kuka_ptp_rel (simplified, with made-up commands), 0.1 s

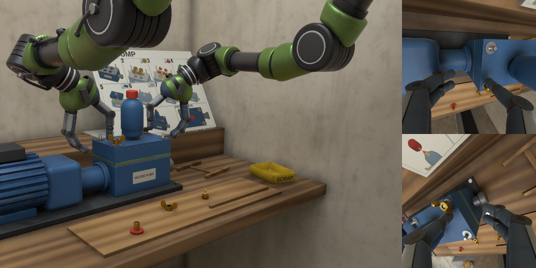R joints 1 25 66 56 -70 103, 674 -104 157, 13 28 -95, -40 -86 -31, 53, tips 0 -37 146, 12 33 147, -12 33 147. L joints 3 35 49 57 -93 80, 653 117 156, -3 -31 -95, -8 -95 31, 53, tips 0 37 146, 12 -33 146, -12 -33 146. Torso joints 729. Base. Camera -199 575 375, 71 -67 -21, -68 -73 3

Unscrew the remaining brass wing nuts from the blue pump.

R: PTP_REL {A1 -0.49, A2 2.80, A3 -4.53, A4 0.46, A5 1.34, A6 -1.25}
R: GRIP(50.2)
L: PTP_REL {A1 -0.79, A2 -2.50, A3 4.01, A4 0.22, A5 -0.16, A6 1.73}
L: GRIP(50.9)
